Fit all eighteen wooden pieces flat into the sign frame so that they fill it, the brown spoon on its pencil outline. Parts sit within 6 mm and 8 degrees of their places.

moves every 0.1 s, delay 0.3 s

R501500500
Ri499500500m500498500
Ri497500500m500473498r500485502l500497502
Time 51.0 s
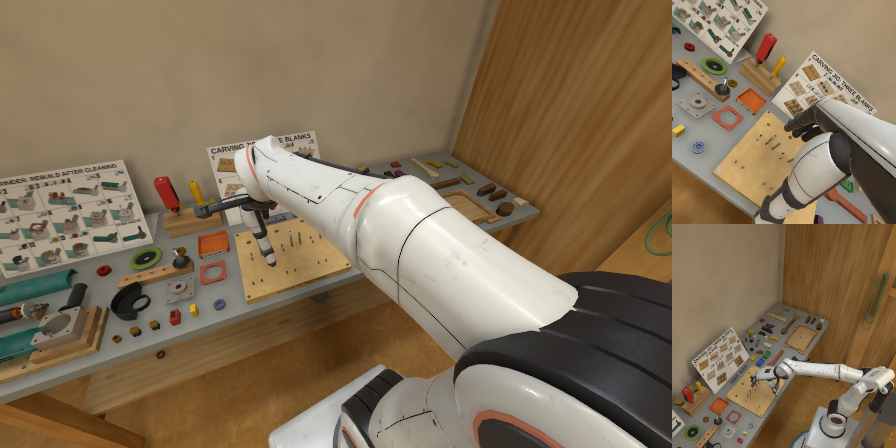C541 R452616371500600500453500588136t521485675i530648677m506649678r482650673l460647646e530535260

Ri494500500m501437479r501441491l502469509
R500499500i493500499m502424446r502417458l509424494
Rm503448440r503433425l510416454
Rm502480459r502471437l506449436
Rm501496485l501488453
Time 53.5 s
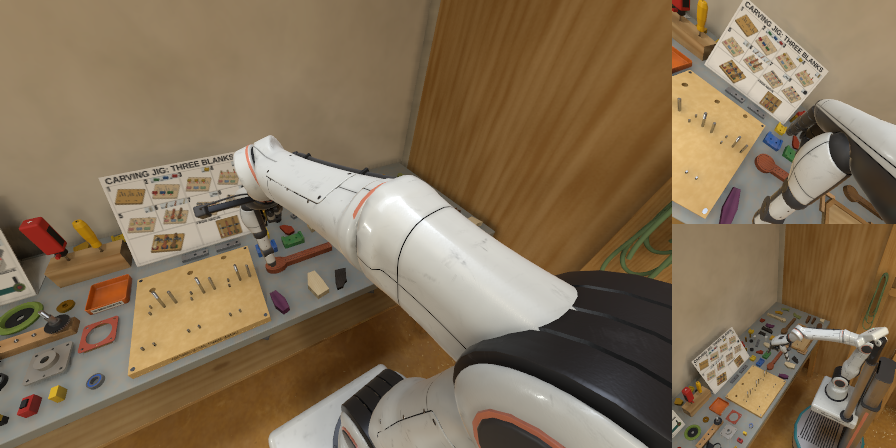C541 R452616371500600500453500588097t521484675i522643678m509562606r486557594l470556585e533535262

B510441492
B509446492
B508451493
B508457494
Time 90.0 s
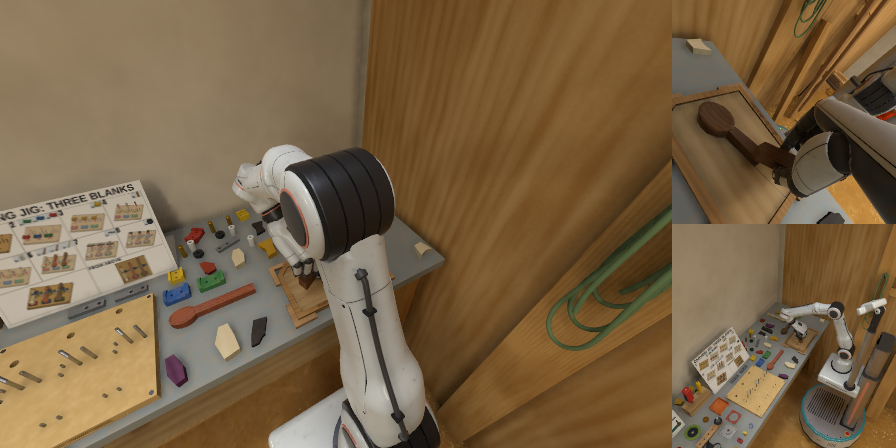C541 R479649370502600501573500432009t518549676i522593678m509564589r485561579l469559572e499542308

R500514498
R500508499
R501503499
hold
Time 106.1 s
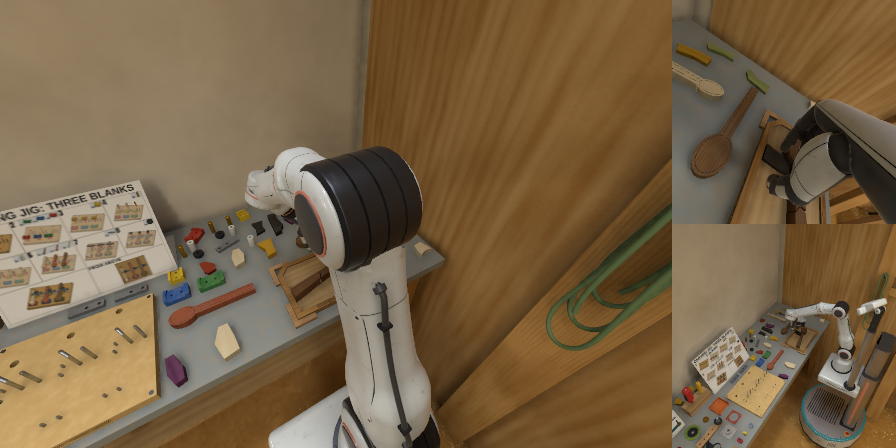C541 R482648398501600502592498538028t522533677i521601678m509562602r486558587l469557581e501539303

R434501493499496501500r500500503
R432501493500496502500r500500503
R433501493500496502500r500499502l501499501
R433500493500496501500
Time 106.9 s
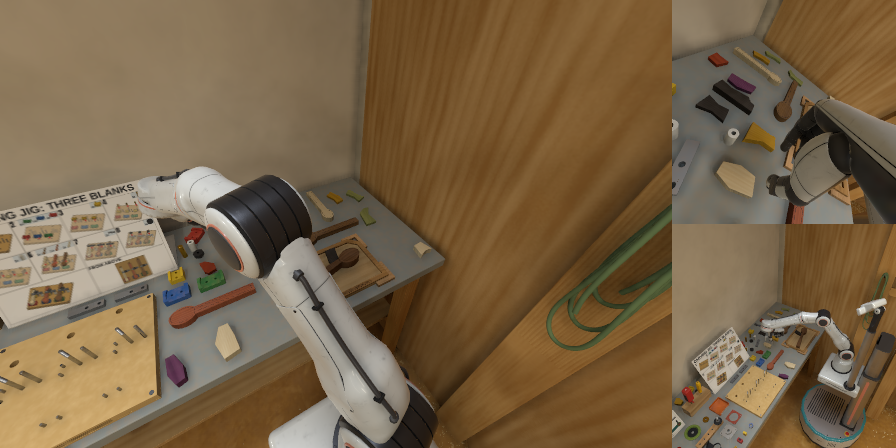C541 R424648393503600501588497548028t522533677i521601678m509562605r486557593l470555585e471557311

R463523496
R482524498
R495515500
hold
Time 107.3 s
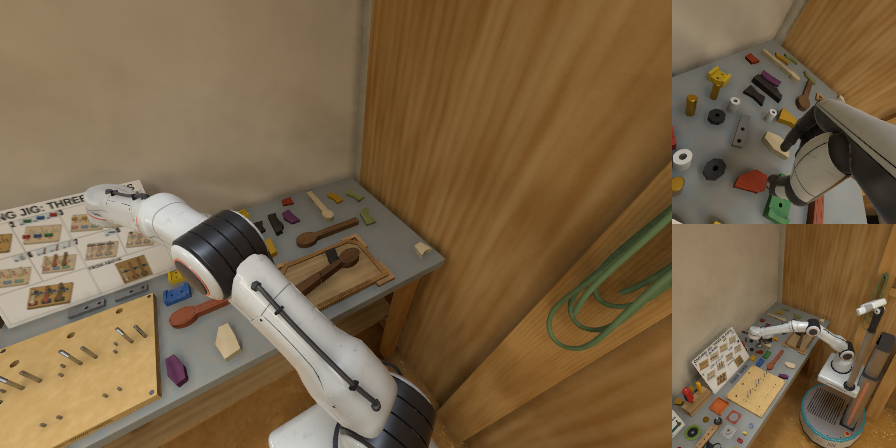C541 R398654391502600501585497552028t522532677i521601678m509562605r486557593l470555585e456574314

hold
hold
hold
hold
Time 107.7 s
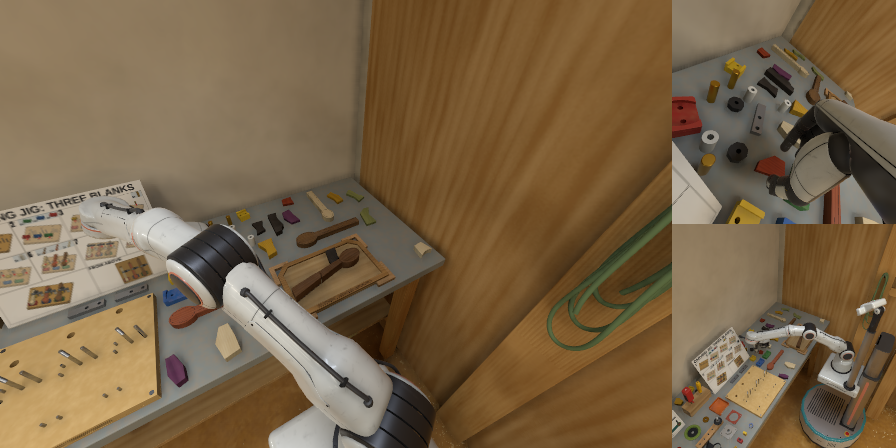C541 R395659390501600501585498552028t522532677i521601678m509562605r486557593l470555585e455575314

hold
R502499500
hold
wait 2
R501500500
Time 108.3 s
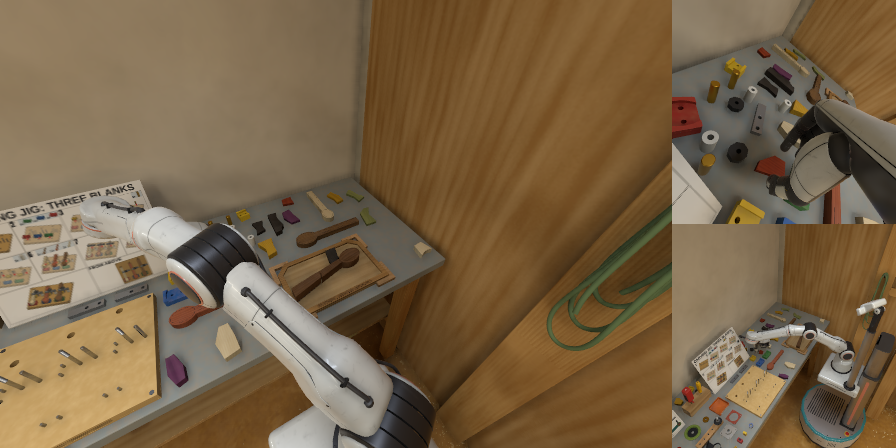C541 R395659391501600501585499552028t522532677i521601678m509562605r486557593l470555585e455575314

R501502500
R502504500
R502505500
R502505500500500499500
R501504500
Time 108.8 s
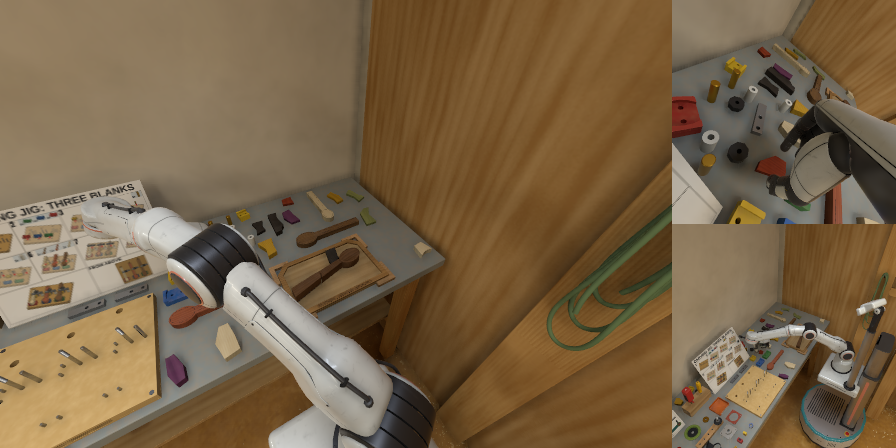C541 R395660391501600501585499552028t522532677i521601678m509562605r486557593l470555585e455575315

R501505499
R501505499
R501505499
R501504500
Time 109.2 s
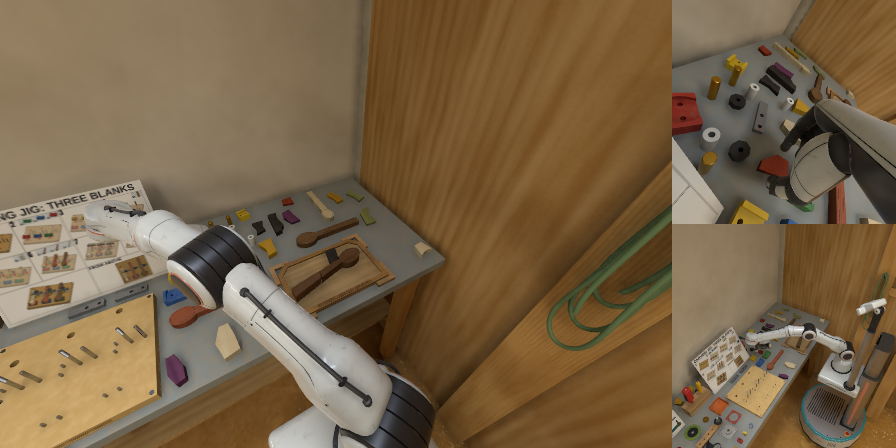C541 R395663391502600501585498552028t522532677i521601678m509562605r486557593l470555585e454577315

R502504500
R502504500
R501499500
hold
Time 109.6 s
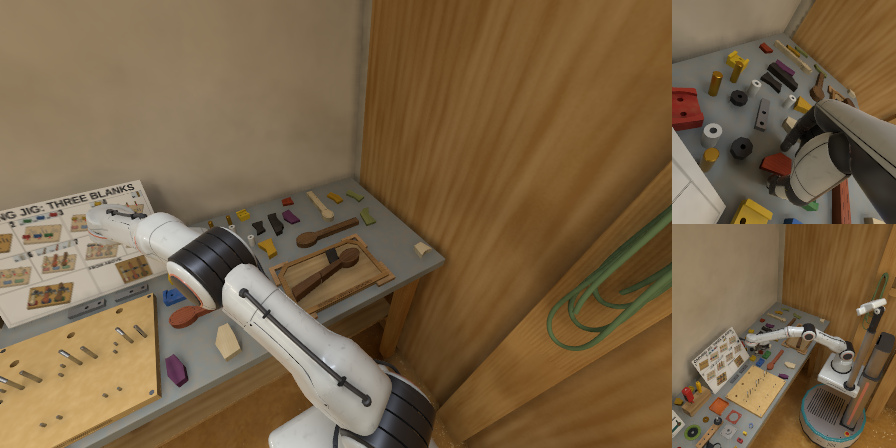C541 R395665391502600501585498552028t522532677i521601678m509562605r486557593l470555585e454577315

hold
R502499499
hold
Rt499500500
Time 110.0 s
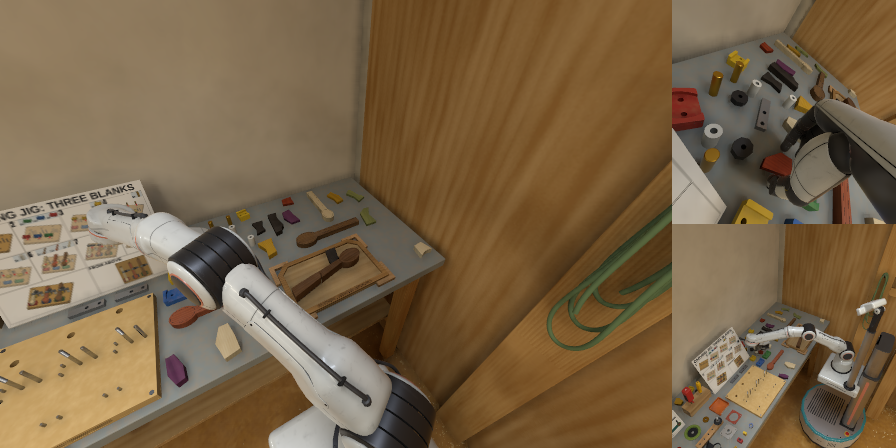C541 R395665391502600501585498552028t522532677i521601678m509562605r486557593l470555585e454578315

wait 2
Rt499505500i500494500
hold
Rt500505500i500494500
Rt500505500i500494500
Rt500505500i500494500
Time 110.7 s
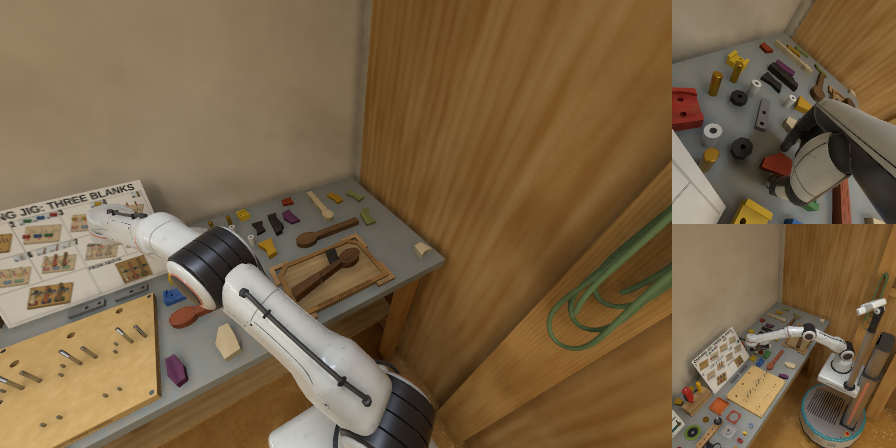C541 R395665391502600501585498552024t521534677i522598678m509562605r486557593l470555585e454577315

Rt500501499i499498499
Rt500504498i500495498l500500499
Rt501508498i501491498m500500496r500501496l500500497
Rt501511498i501489498r500500496l501500496
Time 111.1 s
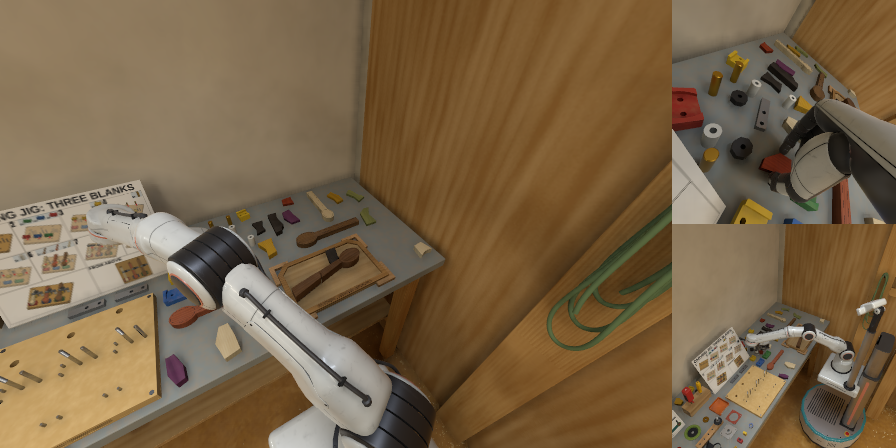C541 R395665391502600501585498552019t521538677i522594679m509562605r486557593l470555585e454577315

Ri501490498m500500495r500500496l501501496
Rt501511498m500500495r500500496l501501496
Rr500500496l501501496
Rm500500496r500501496
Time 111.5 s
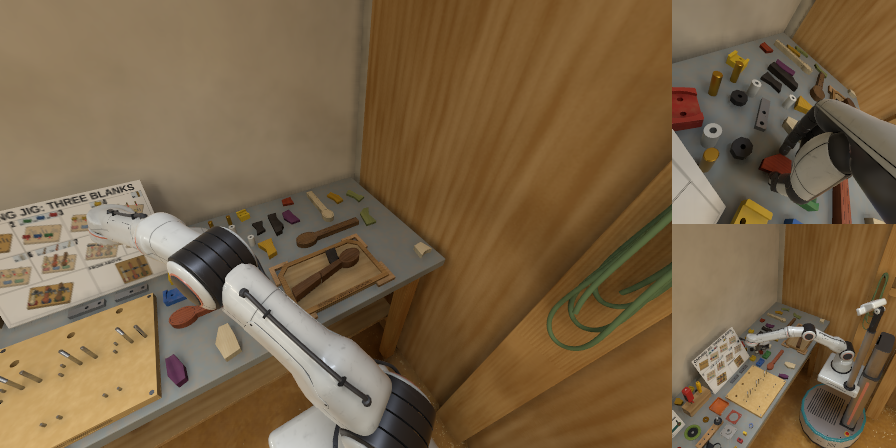C541 R395665391502600501585498552018t521538676i521592678m509562601r486557590l470555581e454577315

Rm500500496r500501496l500501497
hold
R501496500m500500496r499501496l500501497
R501489500
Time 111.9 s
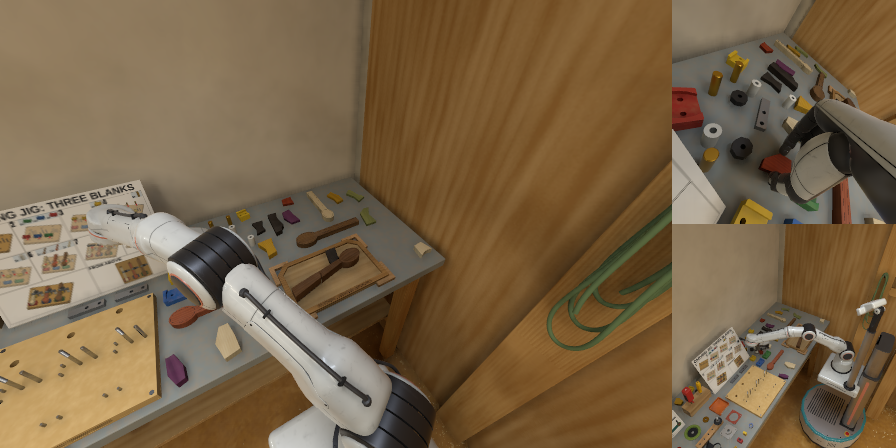C541 R395665391502600501585498552018t521538677i521592678m509562596r486558585l470557577e454577315

R502480500m500501496r499502498l500501498
R504474500
R514472501
R533473505t500511498m500501499r500502499l500501499
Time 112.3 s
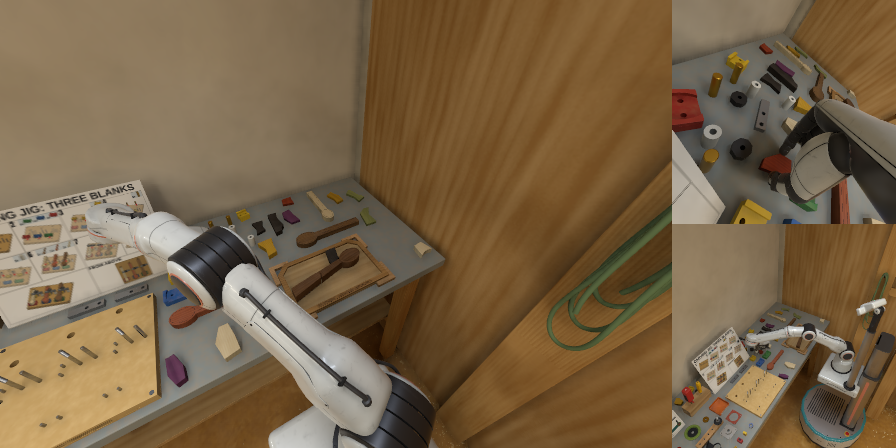C541 R395662391502600501585498552018t521538677i521592678m509562591r486558581l469558573e455576315

R551477509
R561485511
R564493511
R564498511
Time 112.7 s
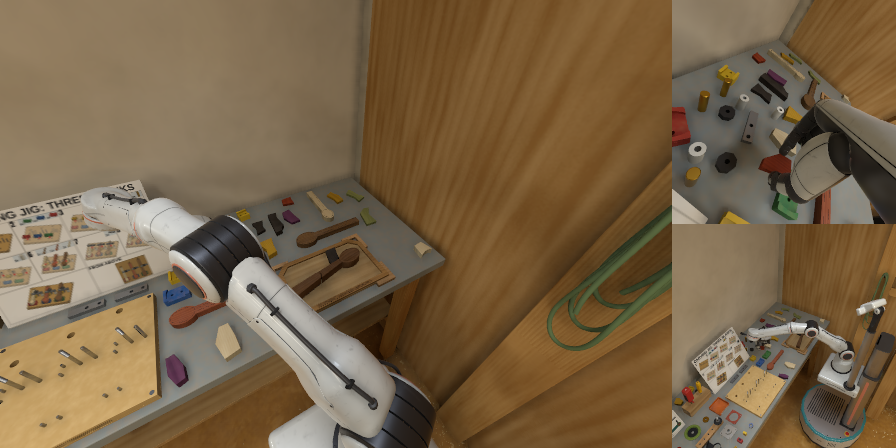C541 R405651393502600501585498553018t521538677i521592678m509564589r486561580l469559572e465563313

R563499510500501499500
R565499510500502499500
R564498511
R565499511
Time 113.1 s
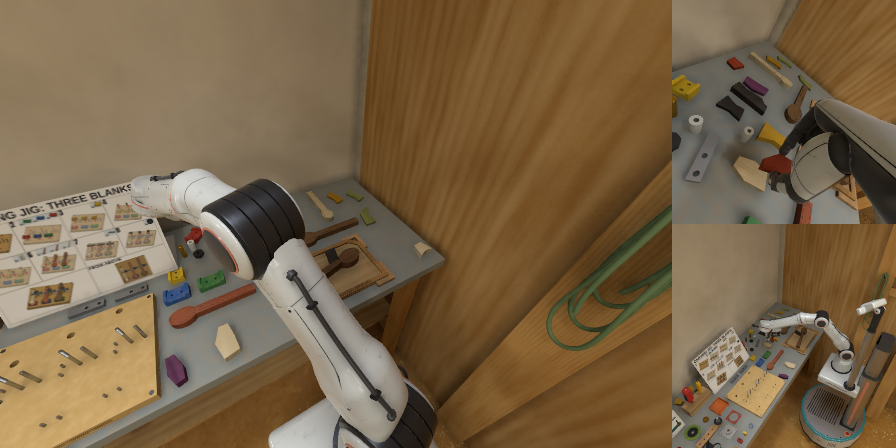C541 R431649397501600501585499553019t521538677i521592678m509564589r486561579l469560572e481550310

R565499511
R564499511500501499500
R564499511
R564499511
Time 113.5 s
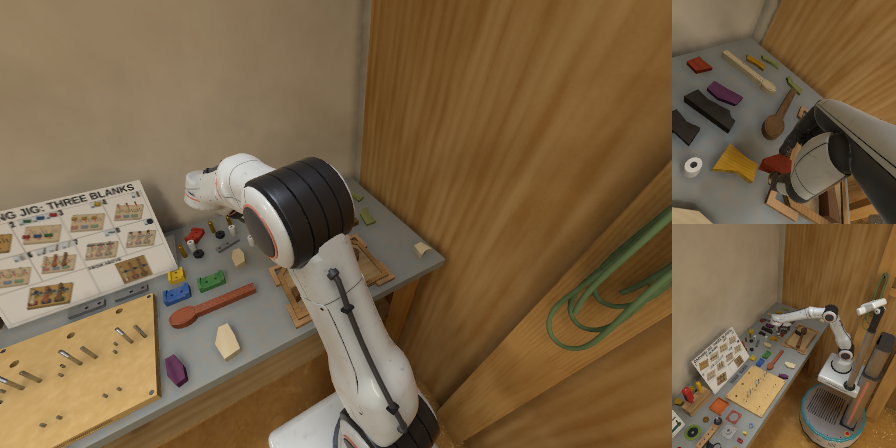C541 R459649402500600501586499552019t521538677i521592678m509564589r486561579l469560572e495542306

R563499511
R564499511501501498500
R563501511
R558504510501501499500
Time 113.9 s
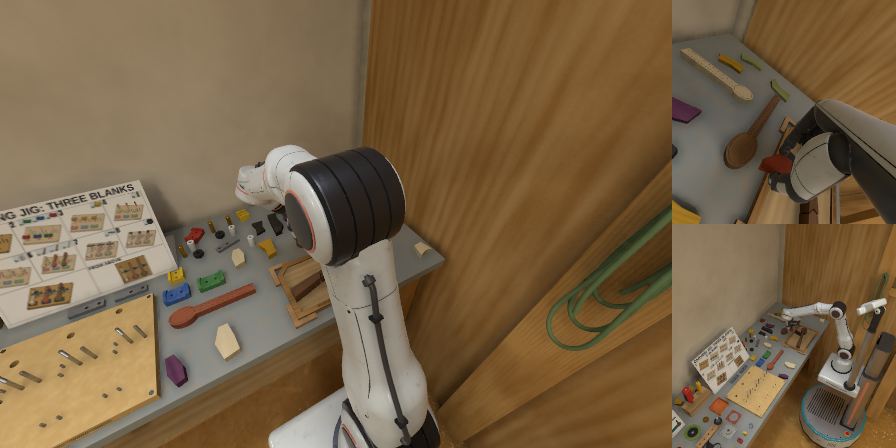C541 R486649406500600500586500551019t521538677i521592678m509564589r486561579l469560572e505539303

R546507508
R530510505
R515514502501501498500
R504517501
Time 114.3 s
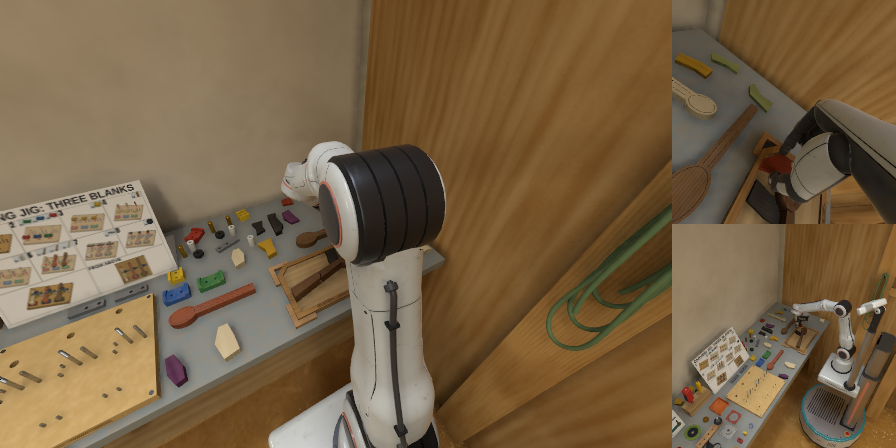C541 R511650411500600500586500550019t521538677i521592678m509564589r486561579l469560572e512537302

R501517500
R500513500
R500507499
R500502499500500500500
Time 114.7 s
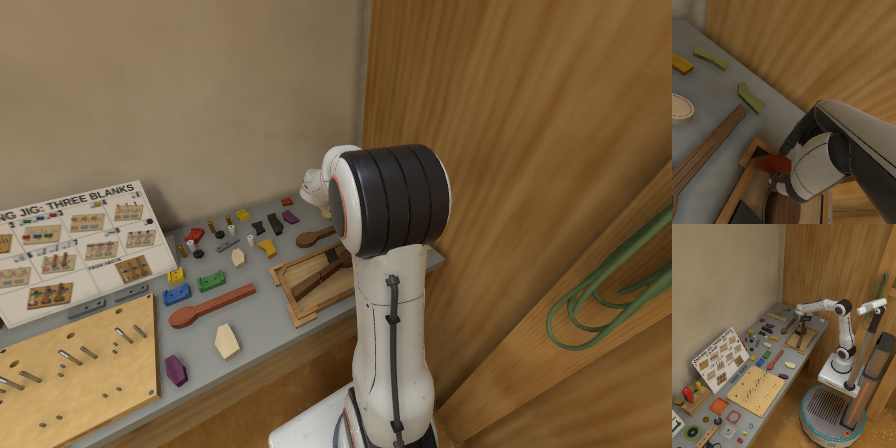C541 R517656412501600501587499550019t521538677i521592678m509564589r486561579l469560572e511539306

hold
hold
hold
hold
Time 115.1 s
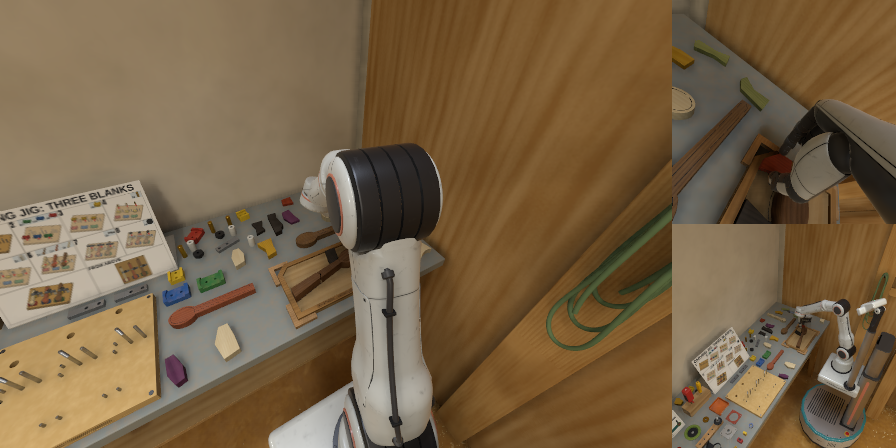C541 R517659412502600501587498550019t521538677i521592678m509564589r486561579l469560572e511539307

hold
R500499499
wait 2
R499500496500501500500
R498501494500502500500
R498501494501502500500
R499501496
R499501498501501497500
R498502498502500495500
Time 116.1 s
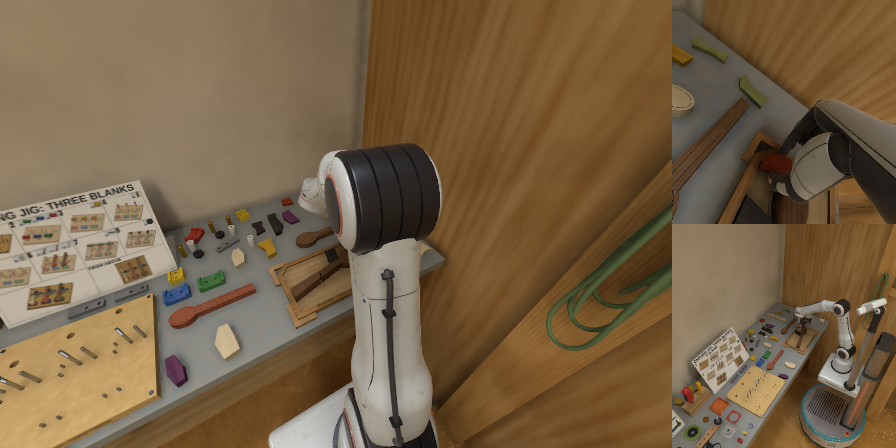C541 R516660410502600501588498548018t521538677i521592678m509564589r486561579l469560572e511539306

R497503498503500494500
R498502498503500494500
R498501499
R499500500501500499500t500508498i502492498
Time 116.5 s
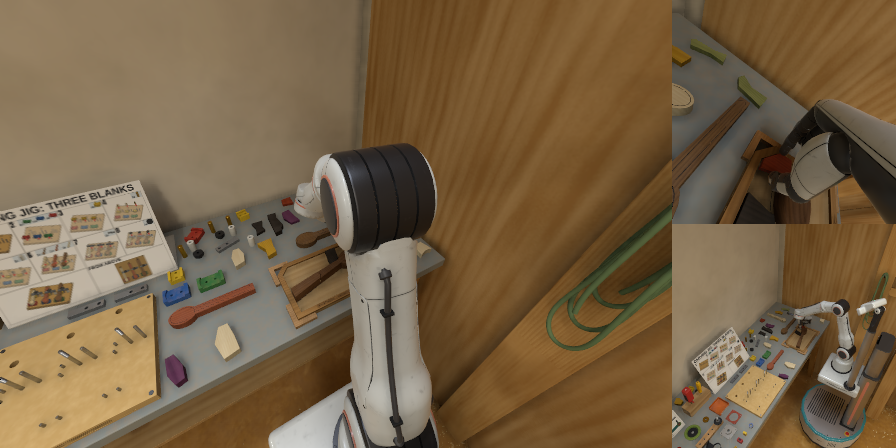C541 R516661410508600504588491547018t521538677i521592678m509564589r486561579l469560572e509539307

Rt500503499i500497499
Rt501499500i500501500
hold
Rt500498500i500501500
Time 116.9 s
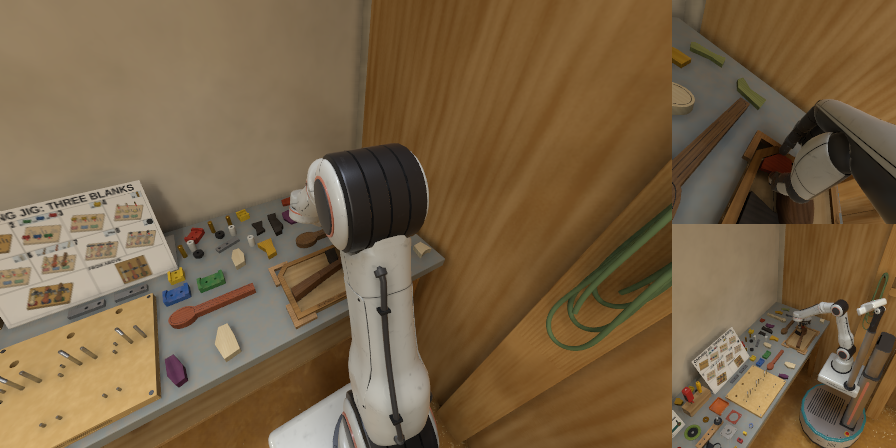C541 R515661410511599506587488547019t520538677i522593678m509564589r486561579l469560572e508540308

Rt500497500i500502500
Rt500495500i500504500
Rt500495500
Rt500495500
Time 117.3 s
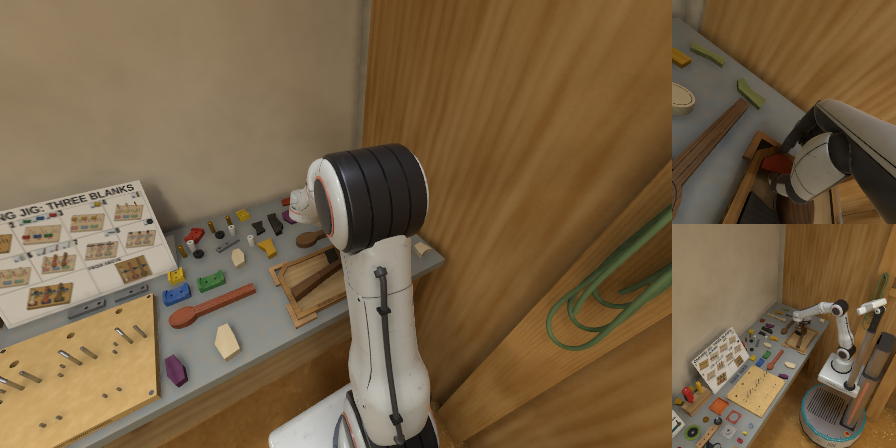C541 R515661410511599506587488547022t521536676i521595678m509564589r486561579l469560572e508540308

hold
R501500499
R503500500
R504500501t500498501
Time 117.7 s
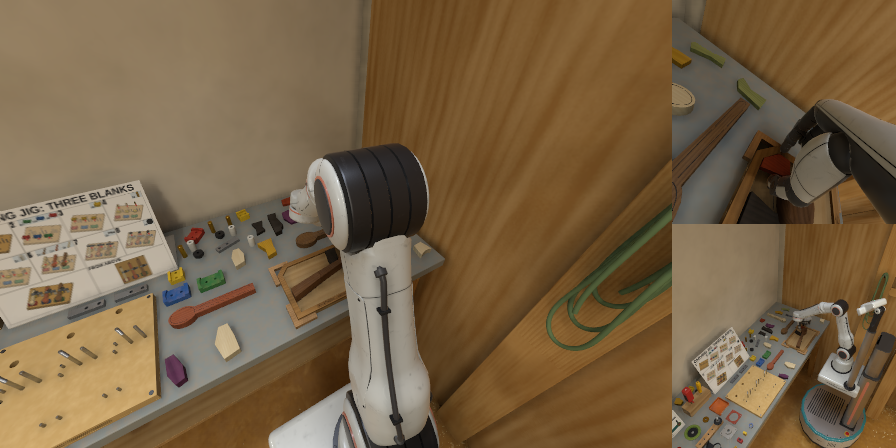C541 R515661410511599506587488547028t521532676i521599679m509564589r486561579l469560572e508540308

R504500502
R503500501t500501501
R502500499t501503500r501500500l499500500
R500499498
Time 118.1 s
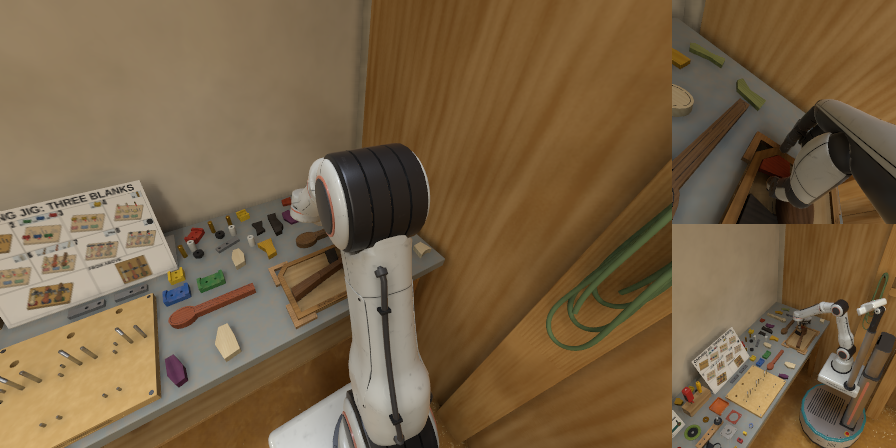C541 R516661411510599506587488547031t520529677i521599679m509564589r486561579l469560572e509540308

Rt501503499
Rt500503500i500501500m500499503r499499502l501500502
Rt500503500i500500499m500499508r499498506l501499504
Rt500502500m500499508r499498505l502497507
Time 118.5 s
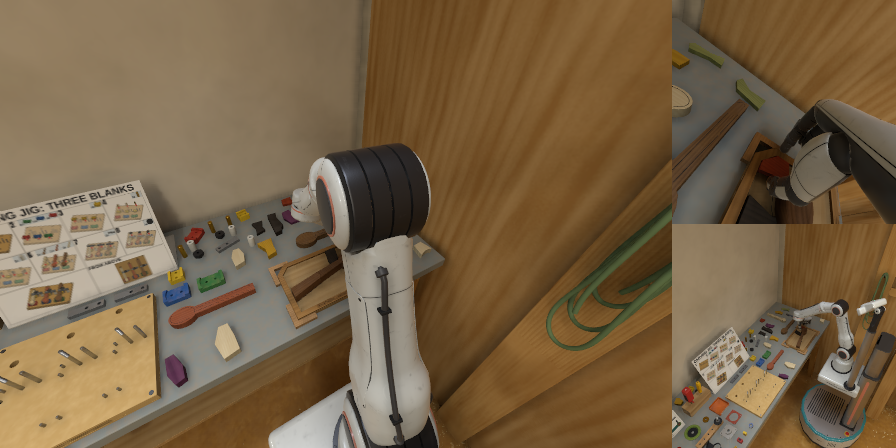C541 R516661410511599506587488547028t521532677i521599679m509564589r487561580l467560572e509540308

R501498500m500500509r500496506l501498504
R501493500m500499507r500497505l502497505
R500485500r500498504l501498504
R500477501m499500503r500500503
